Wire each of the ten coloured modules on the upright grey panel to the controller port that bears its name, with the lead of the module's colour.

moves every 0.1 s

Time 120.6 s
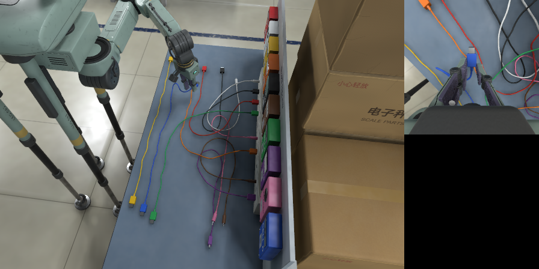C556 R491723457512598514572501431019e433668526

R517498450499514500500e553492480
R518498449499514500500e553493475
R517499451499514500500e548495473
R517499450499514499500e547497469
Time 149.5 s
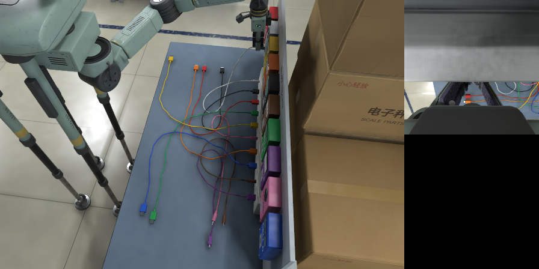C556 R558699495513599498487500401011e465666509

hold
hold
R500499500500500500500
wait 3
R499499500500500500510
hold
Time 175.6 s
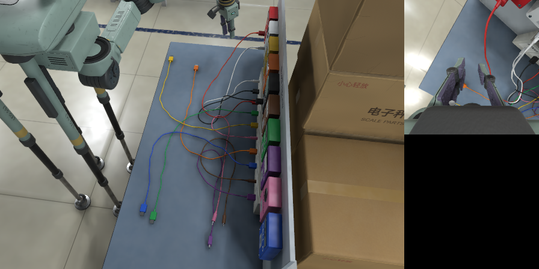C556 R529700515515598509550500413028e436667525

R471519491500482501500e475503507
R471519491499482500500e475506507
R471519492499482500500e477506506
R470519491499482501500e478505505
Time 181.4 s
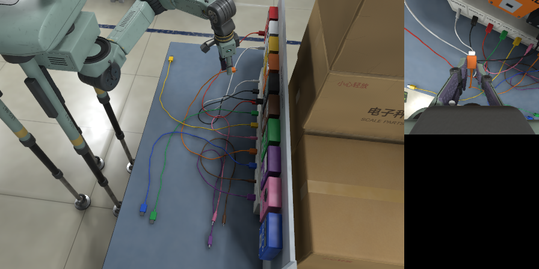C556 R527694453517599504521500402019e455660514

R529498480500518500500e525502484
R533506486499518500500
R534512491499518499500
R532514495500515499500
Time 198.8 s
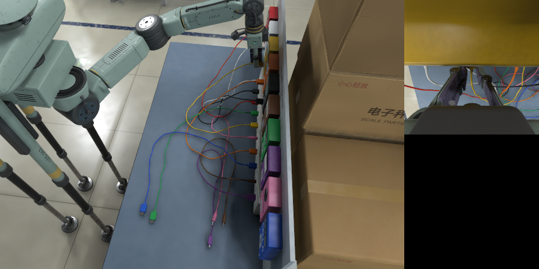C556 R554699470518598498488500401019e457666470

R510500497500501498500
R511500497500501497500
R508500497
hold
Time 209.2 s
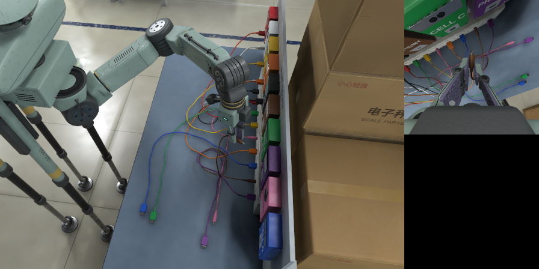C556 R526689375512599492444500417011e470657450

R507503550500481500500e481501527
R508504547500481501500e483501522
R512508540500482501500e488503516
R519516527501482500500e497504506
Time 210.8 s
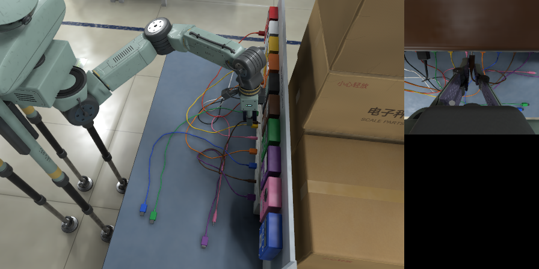C556 R541699398513599498487500401011e467661457

R503500498500498499500
R505501498
R506500499500499500500
R506500499500499500500
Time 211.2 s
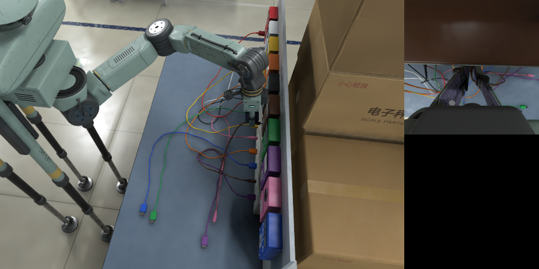C556 R543699398514599498489500401011e468661455

R505500499500499498500
R506501499500500497500
R508501498
R509500498499500498500
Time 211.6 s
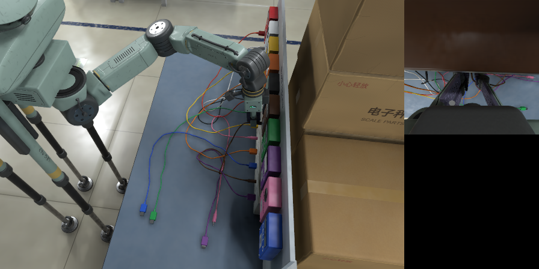C556 R544699397515599499490501401011e468661455

R510501498
R510501498
hold
hold
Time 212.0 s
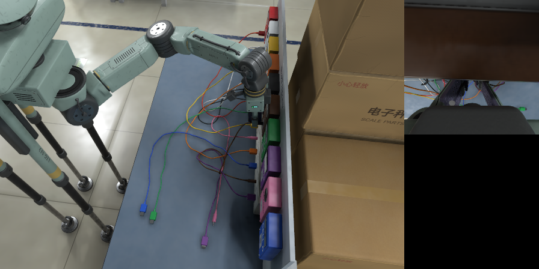C556 R545699397515599499490500400011e469661454

R503500499500501499500e498496500
R499499500500501501500
R498499500500500501500
hold
hold
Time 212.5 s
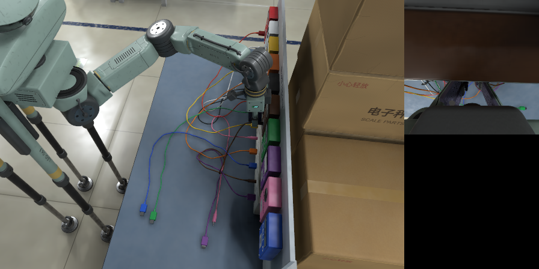C556 R545699397514599499490500401011e469660453

R500499500500500500500
hold
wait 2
R499499500500500500510
hold
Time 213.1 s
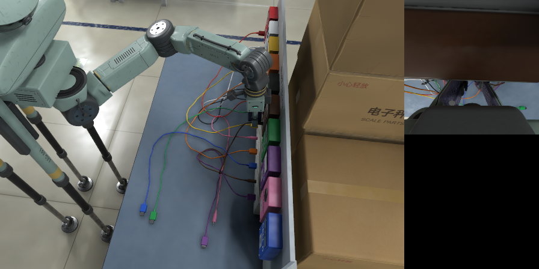C556 R545699397514599499490500401015e469660453

hold
hold
hold
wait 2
R492491501500501500500
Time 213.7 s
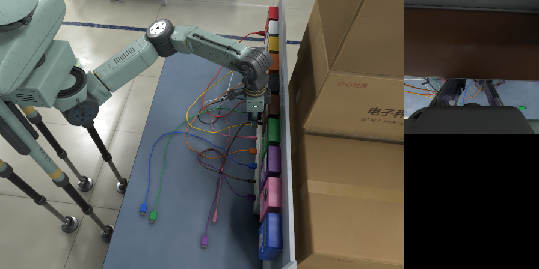C556 R545699397514599499490500401021e469660453

R483481501500503500500
R475476499500509500500
R472478494500515500500
R474485483500517501500e494494504
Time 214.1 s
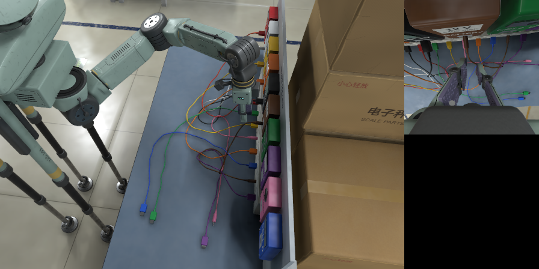C556 R534689396514599497474501403021e464657458

R480493472500518501500e502496495
R484499464500518501500e508500489
R487502462500518501500e511502486
R487503460500518500500e513503484
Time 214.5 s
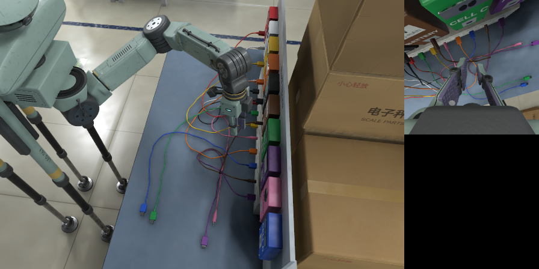C556 R527689380512599494449500414021e467656454

R487504458500518500500e514503481
R488504457499518500500e515503479
R488504457499518500500e515503477
R487503457500518500500e514502475
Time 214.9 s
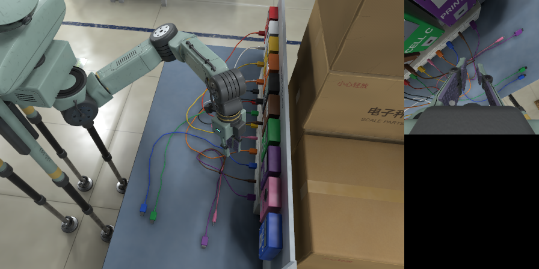C556 R521690361510599490427500431021e473657444

R487504457500517500500e514503473
R488504459499517500500e513503474
R489505462499517500500e512504474
R489507464500518500500e511505474
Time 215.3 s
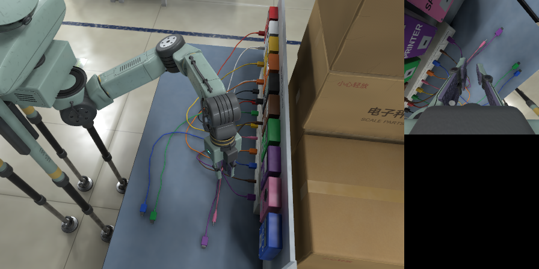C556 R516692344507599488412500453021e479659433

R490511466500518500500e510508476
R491519471499518500500e509512482
R493527478499518500500
R496534488500517500500
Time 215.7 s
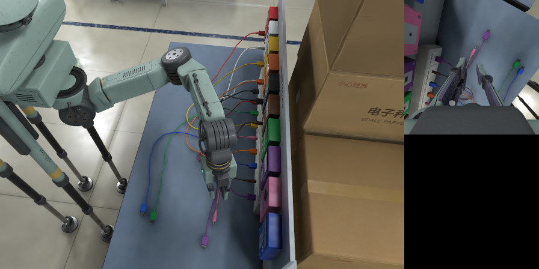C556 R512702332503599487402500479021e483664424

R499540496500517500500
R500543500499518500500e504525505
R500544501499517500500e503524505
R500542500500517500500e502525505
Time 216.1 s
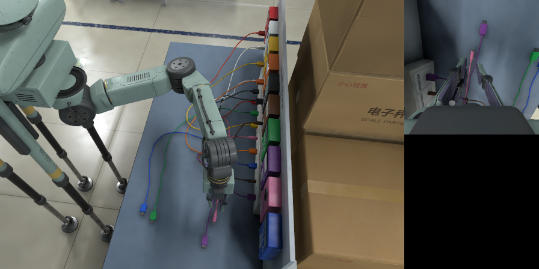C556 R512719332500599486400500502021e485675425

R500541500500516500500e502523502
R500534500500511500500
R500523501500505500500
R500511501500502500500
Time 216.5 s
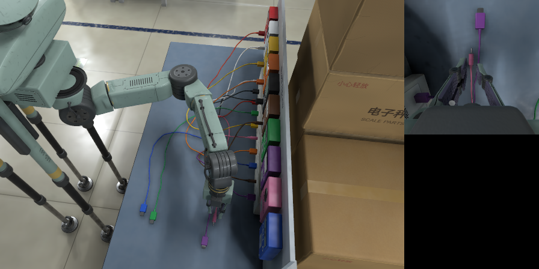C556 R512734332497599487402500520021e486683426

hold
R500500500
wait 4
R500499501
hold
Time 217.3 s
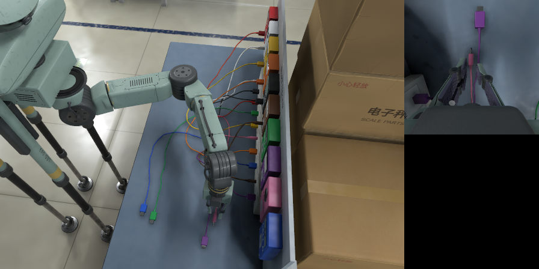C556 R512734332497599487402500520021e486684426

hold
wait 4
R500504499504501499496
R501507498509502498500
R501508497509502498500
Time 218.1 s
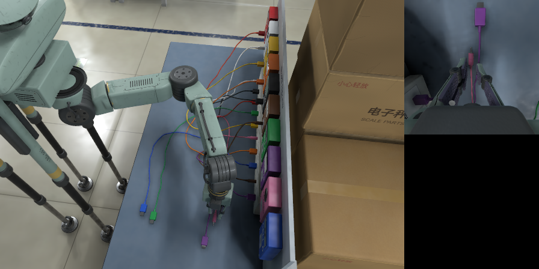C556 R512736332498600493402500521017e486683422

R500508498507501498500
R500509499
R500510500501500499500
R500507500
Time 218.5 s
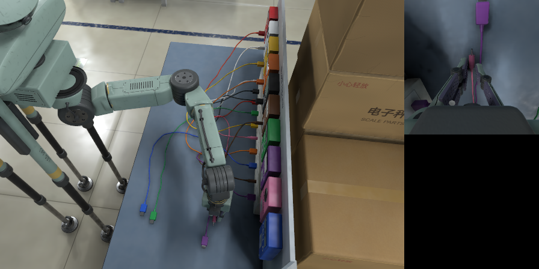C556 R512740331500600500403500522017e487683418

hold
hold
R500501500500500500483
hold
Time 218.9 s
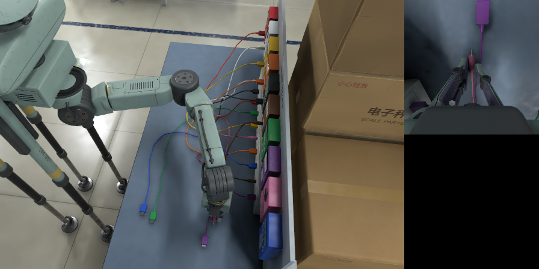C556 R512740332500600500403500522015e487683418

hold
hold
hold
hold
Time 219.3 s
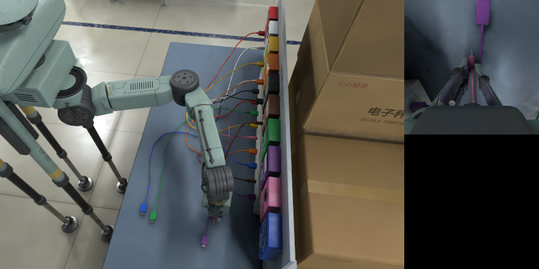C556 R512740332500600500403500522011e487683418

hold
hold
R501497499
R502494499
R503498499e500494498
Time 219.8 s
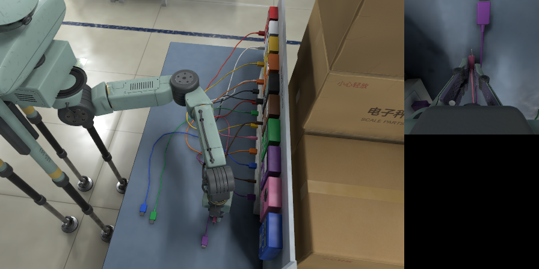C556 R512739331500600500403500522011e487683418

R502504500e500497499
R501505500e500501500
R501502500500500500510e500501500
R501500500500500500506e500500500
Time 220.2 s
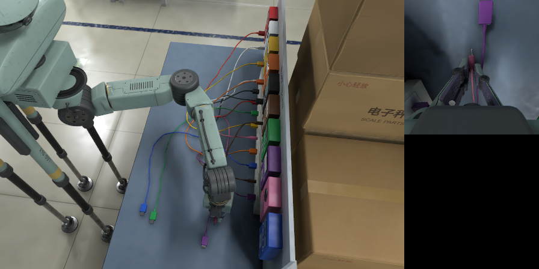C556 R513740331500600500403500522013e487682418

Re500500500
hold
hold
hold
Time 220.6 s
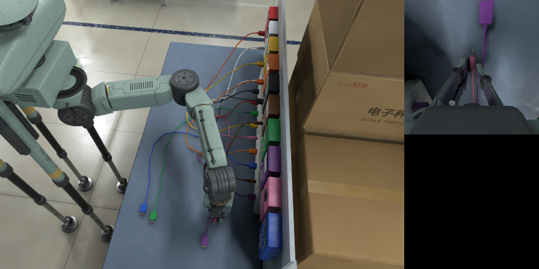C556 R513740331500600500403500522017e487682418

hold
hold
R500500501496500501500
R500501502492500502500
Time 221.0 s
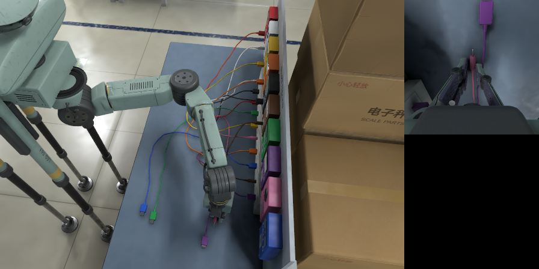C556 R513740331500600498403500522017e487683419

R500501502491500502500
R500501502492500502500
R500501501495500501500
hold
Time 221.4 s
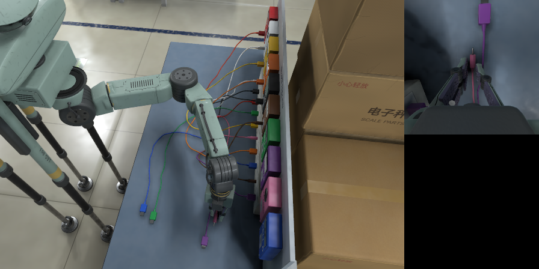C556 R513740332497599486403501522017e486687426

hold
R500502500500500501483
hold
hold
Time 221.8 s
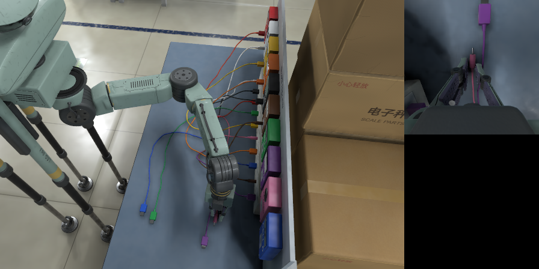C556 R514740332497599486403500522014e486687426

R499502500501500500500
hold
hold
hold
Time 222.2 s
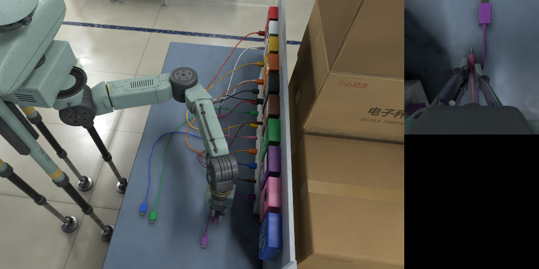C556 R514740332497599486402500522011e486687426

hold
R499491500
R499480500500498500500
R500475500500492500500
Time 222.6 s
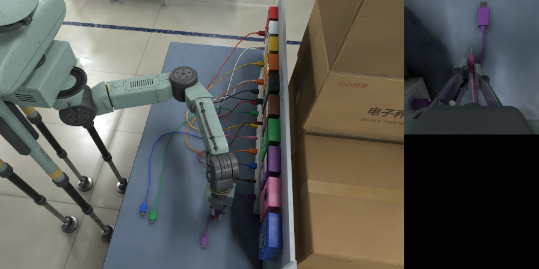C556 R513736332498599486402500521011e486685425

R500476500500486500500e499484501
R500476500500483500500e499482500
R500476500500482500500e499484499
R500476500500482501500e499485498
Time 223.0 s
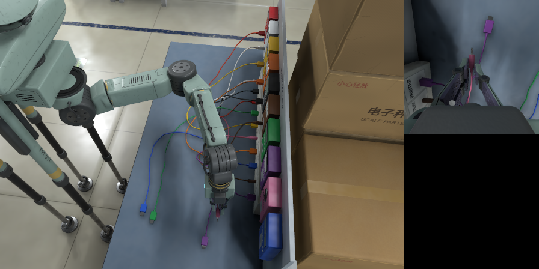C556 R513725332501599486400501497011e485678426

R501476500500482501500
R501476500500482500500
R500475500500482500500
R500475500500482500500
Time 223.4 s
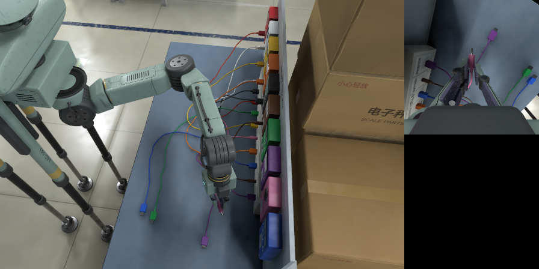C556 R514716332504599487404500473011e484672425

R500475500500482500500e497481497
R500476500500482500500e496480497
R500476500500482500500e496481496
R500476500500482500500
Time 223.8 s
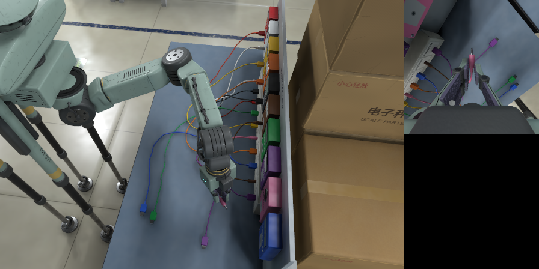C556 R514704332508599488417500444011e483663424

R500477499500483500500
R500477498500482500500
R500479496500482500500
R502484492500482500500
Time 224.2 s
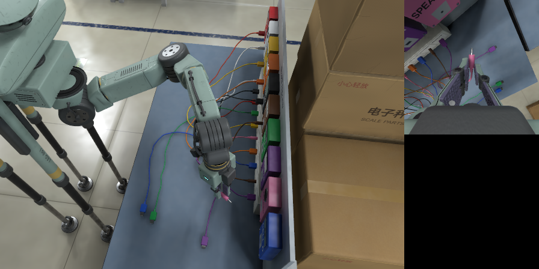C556 R513694331511599491435500424011e481657420

R505490488500482500500e498487483
R510500489500483500500e499491484
R515506493500483500500
R518510497500482499500
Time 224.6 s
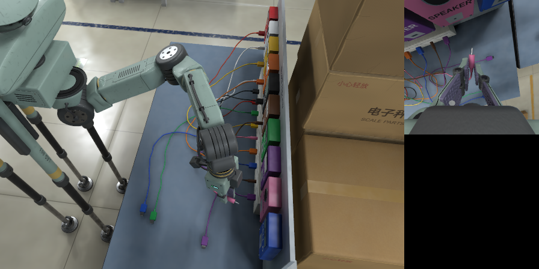C556 R517692327512599494455500411011e481653413

R519511497500482499500
R519511498500483500500
R519510498500485500500
R518508498500491499500
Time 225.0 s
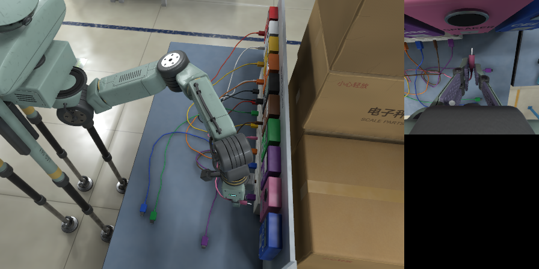C556 R526697326513599498483500401011e482655408

R515506498500496499500
R509503499
hold
R500499500500500500500
